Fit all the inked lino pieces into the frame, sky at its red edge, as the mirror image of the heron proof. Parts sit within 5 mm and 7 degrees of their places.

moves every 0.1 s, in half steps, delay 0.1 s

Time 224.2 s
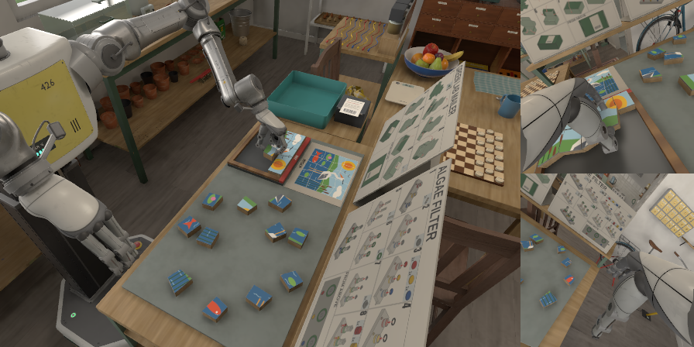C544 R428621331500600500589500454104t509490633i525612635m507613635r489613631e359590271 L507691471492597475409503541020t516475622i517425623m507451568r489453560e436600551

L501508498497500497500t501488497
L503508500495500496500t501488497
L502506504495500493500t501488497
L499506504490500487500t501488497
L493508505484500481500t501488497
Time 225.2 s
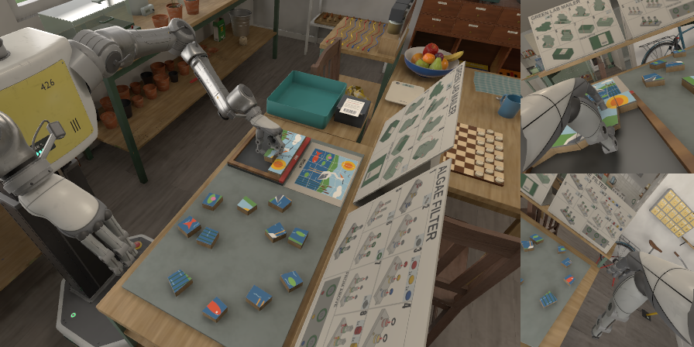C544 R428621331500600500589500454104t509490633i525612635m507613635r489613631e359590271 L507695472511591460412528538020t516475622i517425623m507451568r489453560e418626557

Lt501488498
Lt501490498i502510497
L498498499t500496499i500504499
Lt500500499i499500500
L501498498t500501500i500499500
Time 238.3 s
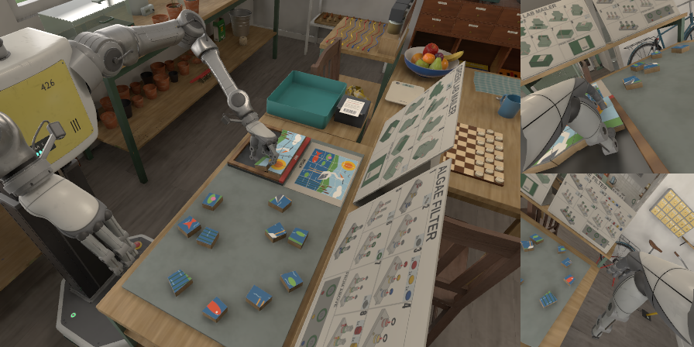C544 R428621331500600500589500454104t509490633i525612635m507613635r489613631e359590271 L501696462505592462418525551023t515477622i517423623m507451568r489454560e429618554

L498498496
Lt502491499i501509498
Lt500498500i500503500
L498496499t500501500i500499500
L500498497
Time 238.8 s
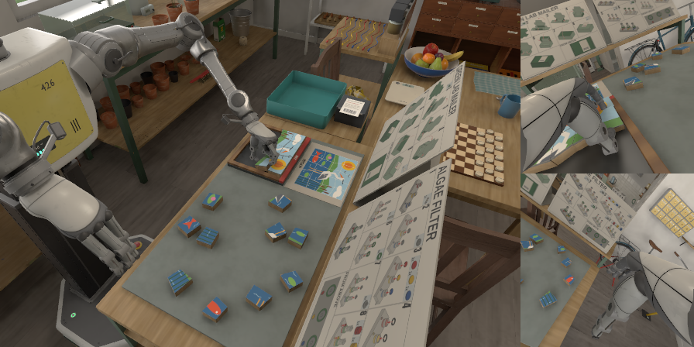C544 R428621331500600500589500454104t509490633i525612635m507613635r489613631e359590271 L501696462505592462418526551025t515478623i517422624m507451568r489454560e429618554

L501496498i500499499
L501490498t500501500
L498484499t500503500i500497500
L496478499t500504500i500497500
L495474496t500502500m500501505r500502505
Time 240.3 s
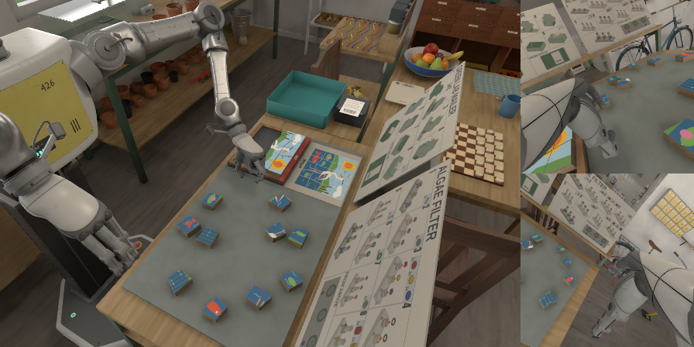C544 R428621331500600500589500454104t509490633i525612635m507613635r489613631e359590271 L486690432497594466421518558030t514481622i516418623m507453580r489457571e454605537

L448498403505508504500
L448498403505508504500e559530424
L447498405505508504500e558528416
L448498406505508504500e555526410
L448498406503508505500
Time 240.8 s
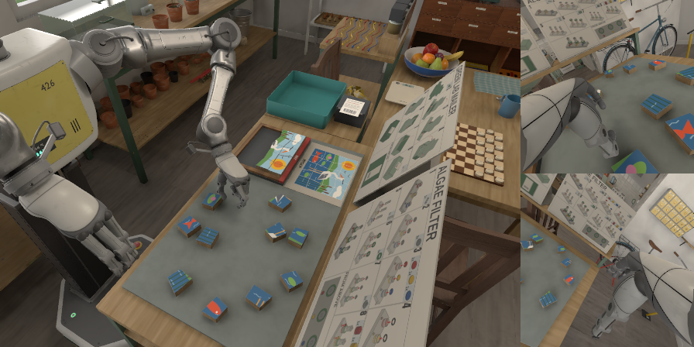C544 R428621331500600500589500454104t509490633i525612635m507613635r489613631e359590271 L474690409492595470424513564030t514481622i516418623m507453580r489457571e466612522

L450498405505508504500
L450500405505508504500e541526393
L447504405505508504500e536524386
L448510406505508504500e528526387
L448512406505508504500e519526385
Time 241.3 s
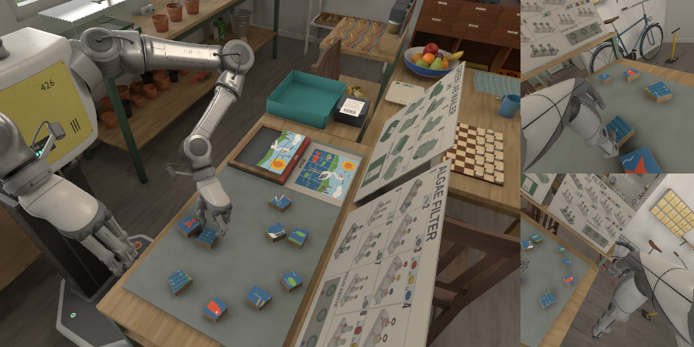C544 R428621331500600500589500454104t509490633i525612635m507613635r489613631e359590271 L461691385485596475428507570030t514481622i516418623m507453580r489457571e477619496

L448510406505506504500e513520385
L450506410505506504500
L458502422503506503500
L467498440503506503500
L477498462
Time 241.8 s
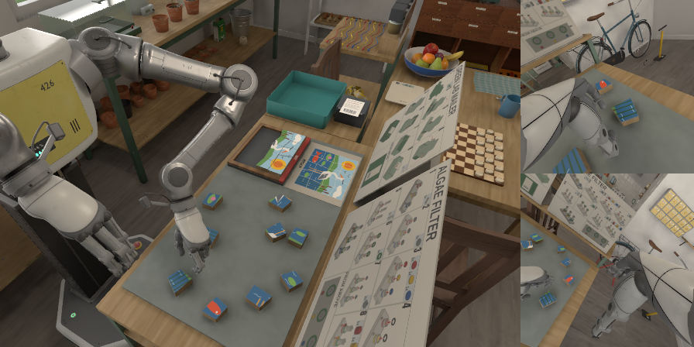C544 R428621330500600500589500454104t509490633i525612635m507613635r489613631e359590271 L448694360480596481433501574030t514481622i516418623m507453580r489457571e480624464

L487498478e500494469
L494498492e500496484
hold
hold
hold
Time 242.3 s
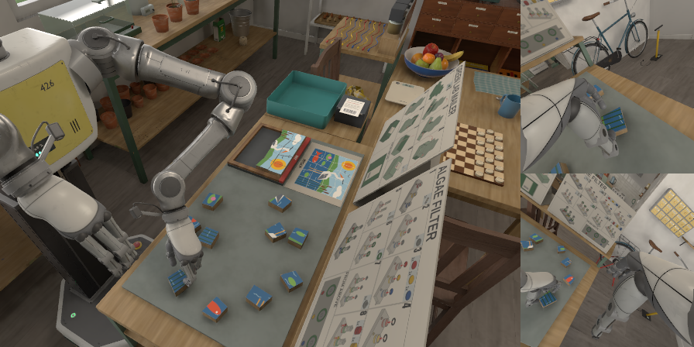C544 R428621330500600500589500454104t509490633i525612635m507613635r489613631e359590271 L445694355479596482434500575030t514481622i516418623m507453580r489457571e479624460

hold
L500498503
hold
L499498504
L499498504
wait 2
L497506497t500502502i500497502
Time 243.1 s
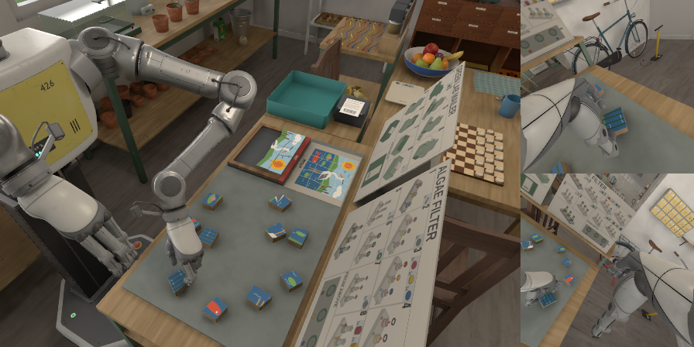C544 R428621330500600500589500454104t509490633i525612635m507613635r489613631e359590271 L445694356479596482434500575030t514481622i516418623m507453580r489457571e479624461

L494514492t499503503i500497503
L491518489
L492518491
L495520496500498500500
L497520500
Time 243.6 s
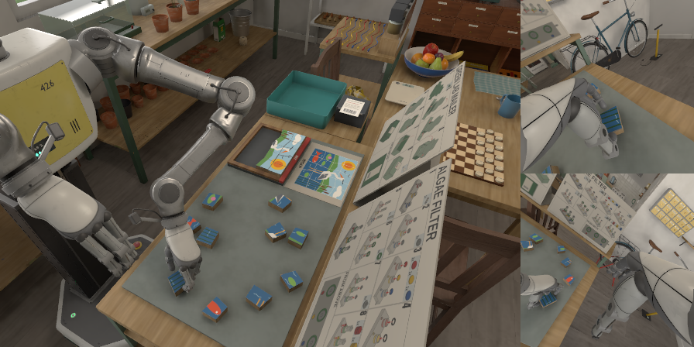C544 R428621330500600500589500454104t509490633i525612635m507613635r489613631e359590271 L444698353479596482434500575034t514484625i516415626m507453580r489457571e478628458

L499512502500500500500
hold
L500500503
hold
Lt501498497i500502498
Lt501494497i500505497
Lt502491497i501508497
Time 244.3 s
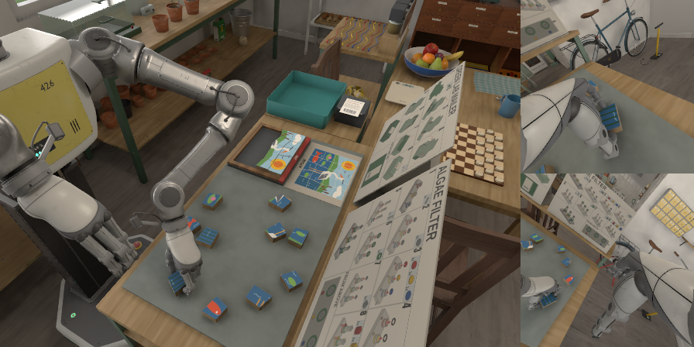C544 R428621330500600500589500454104t509490633i525612635m507613635r489613631e359590271 L444700353479596482434500575030t514482623i516417625m507453580r489457571e477630458

Lt502490499i501510499
Lt499501501i500501499
Lt500497501i501505498m500500498r500500498
Lt500492499i501509496m500500496r500500497
Lt500489498i501511497r500500497
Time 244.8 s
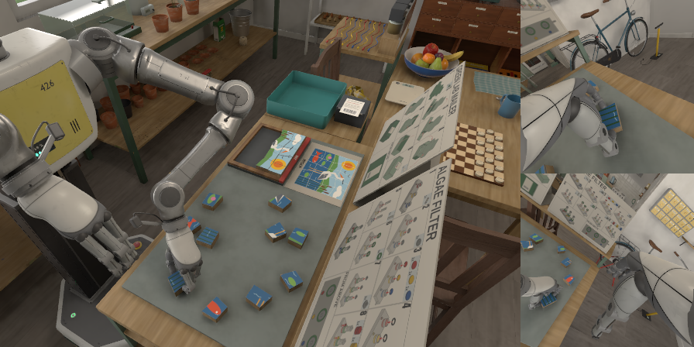C544 R428621330500600500589500454104t509490633i525612635m507613635r489613631e359590271 L444700353479596482434500575027t515480624i517421623m507453578r489456570e477630458

Lt501488497m500500497r500500497
Lt501488497m500500497r500500497
Lt501488497m500500497r500500497
L499494502t501489497i502511498m500500497r500500497
L499488502t501489497m500500497r500499497
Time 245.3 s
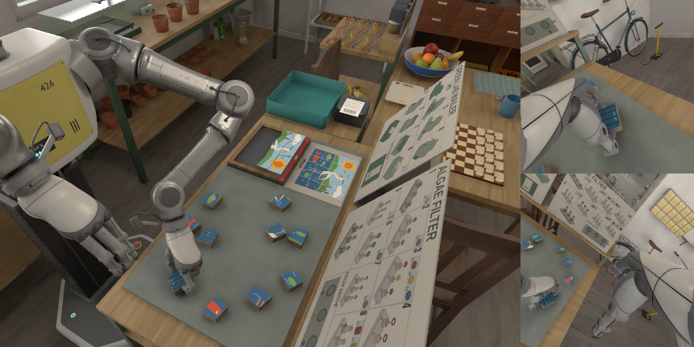C544 R428621330500600500589500454104t509490633i525612635m507613635r489613631e359590271 L444700353479596482434500575026t515479623i517421623m507453574r489456566e477630458

L499470502t501489497m500500497r500499497
L499454504t500490498i501511497m500500497r500499497e513460498
L502448513500502500500t500490498m500499497r500499498
L508456525500504500500t500490498r500499498
L519468545500510500500t501490498r500499499
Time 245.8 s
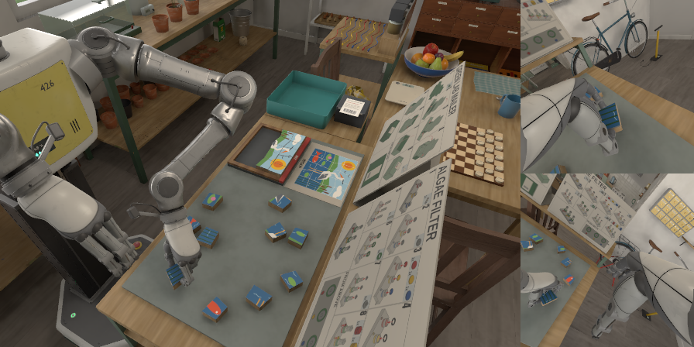C544 R428621330500600500589500454104t509490633i525612635m507613635r489613631e359590271 L444691355479596482434500575026t515479622i517421623m507452569r489455561e479623458

L528480569500514500500t501490498m500499499r500499499
L537488586500518500500t501490498e506458597
L540496597500520500500t501490498e501450606
L542498602500522500500t501490498
L544500603502522501500t501490498
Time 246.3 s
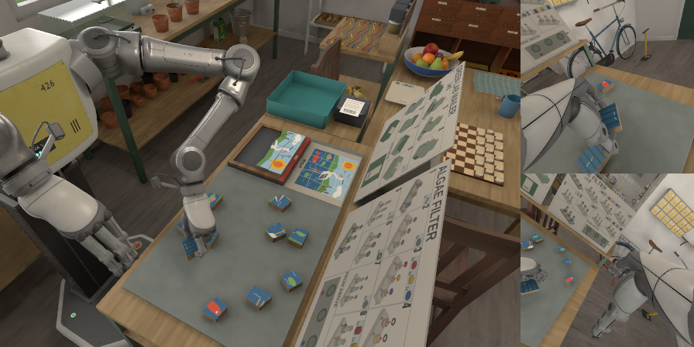C544 R428621331500600500589500454104t509490633i525612635m507613635r489613631e359590271 L454688377477596485447500585026t515479622i517421623m507451568r489454560e481611485

L545498601502522501500t501490498
L544498600500522500500t501490498
Re502500501 L542498602500522500500t501490498e476432571
L542500602502520501500t501490498e476424559
L544498600503520500500t501490498e478418542
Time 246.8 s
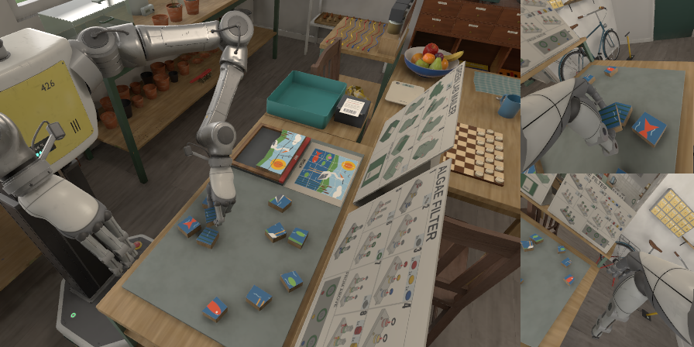C544 R428621331500600500589500454104t509490633i525612635m507613635r489613631e359590271 L465688403475596490464500593026t515479622i517421623m507451568r489454560e475595508

L544498600503522500500t501490498
L544500600502522501500t501490498
L544498600500520500500t501490498
L544500600501520498500t501490498
L545500599503522500500t501490498e494452492
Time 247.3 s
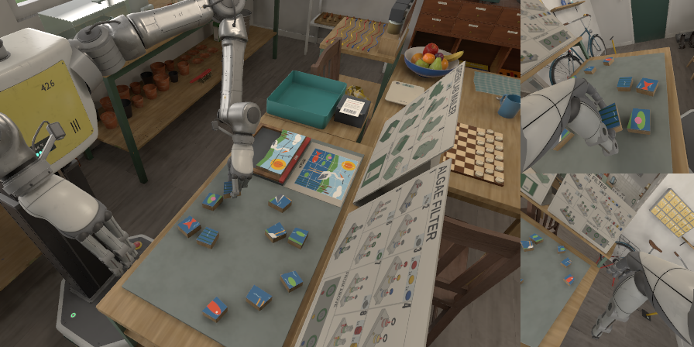C544 R428621331500600500589500454104t509490633i525612635m507613635r489613631e359590271 L476688427474596494480501598026t515479622i517421623m507451568r489454560e470579514

L546498600503522500500t501490498e489480509
L542500602504522501500t501490498e486500522
L541502603503522500500t501490498e485516530
L542502602503522500500t501490498e487526531
L544500600503522500500t501490498e487532531
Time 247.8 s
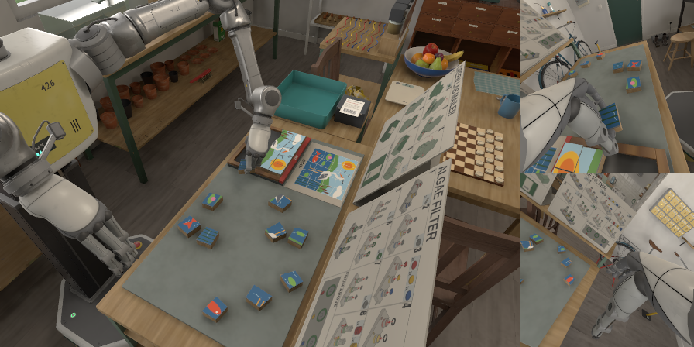C544 R428621331500600500589500454104t509490633i525612635m507613635r489613631e359590271 L487687453474597499500501600026t515479622i517421623m507451568r489454560e465575520

L542500599502522501500t501490498e489534525
L542500599502522501500t501490498e494540519
L542498599503522500500t501490498e496544517
L544498600503520500500t501490499e497542513
L542500599503520500500t501490499
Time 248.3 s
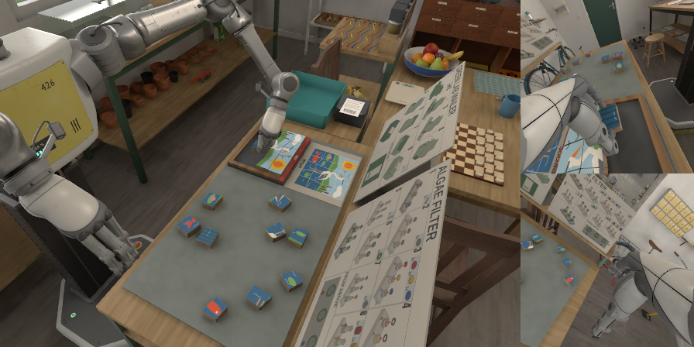C544 R428621331500600500589500454104t509490633i525612635m507613635r489613631e359590271 L500688482475597505521500598026t515479622i517421623m507451568r489454560e460585529

L542500596500522500500t501490498
L542500593501522498500t501490498
L536500581503518500500t501490498
L528502563503514500500t501490498e517544483
L518504541501510498500t501490498
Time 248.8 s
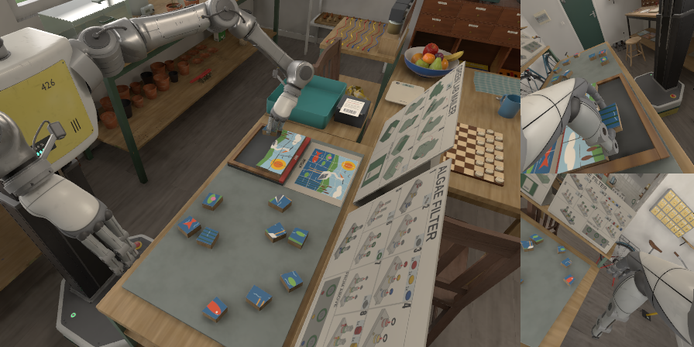C544 R428621331500600500589500454104t509490633i525612635m507613635r489613631e359590271 L510688505476597509536501593026t515479622i517421623m507451568r489454560e463594526

L509506523501506498500t501490498
L505506510t501490498
L500504500t501490498
L497502497t501490498
Lt501490498
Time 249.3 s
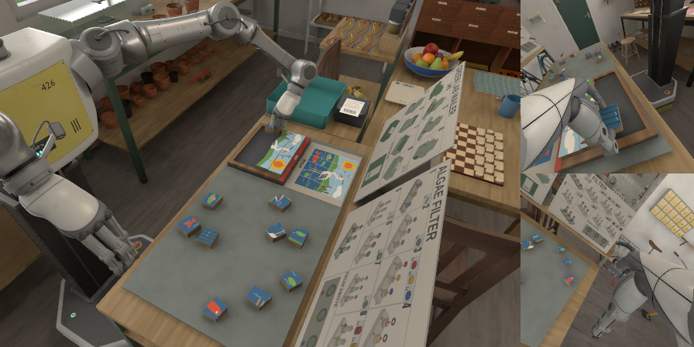C544 R428621331500600500589500454104t509490633i525612635m507613635r489613631e359590271 L511690508476597510539500592026t515479622i517421623m507451568r489454560e464597525

Lt501490498
Lt501490498
Lt501490499
Lt501490499
Lt501490498
Lt501490498
L497496497t501490498
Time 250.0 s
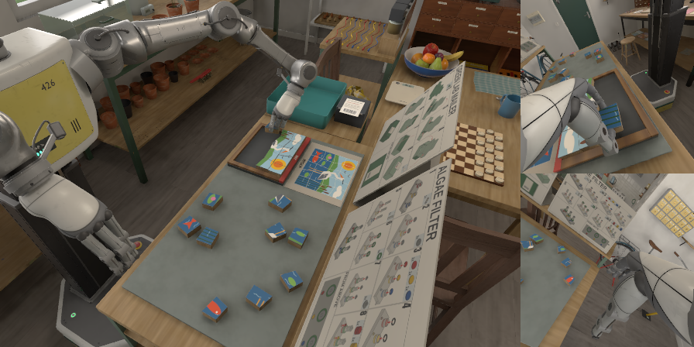C544 R428621331500600500589500454104t509490633i525612635m507613635r489613631e359590271 L511690508477597510539500592026t515479622i517421623m507451568r489454560e464597525

L495496496t501490498
L495496496t501490498
Lt501490498
Lt501490498
Lt501490498
L497498500499498502500t501490498
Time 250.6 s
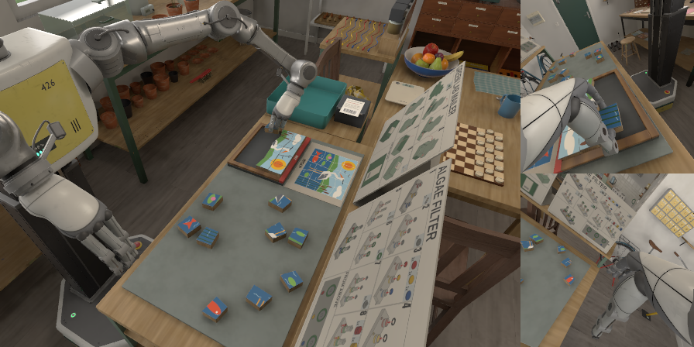C544 R428621331500600500589500454104t509490633i525612635m507613635r489613631e359590271 L511690508477597510539500592026t515479622i517421623m507451568r489454560e464597525

L496504502496492507500t501490498
L496508502495488509500t501490498
L497510500t501490498
L498508499t501490498
L497508497t501490498
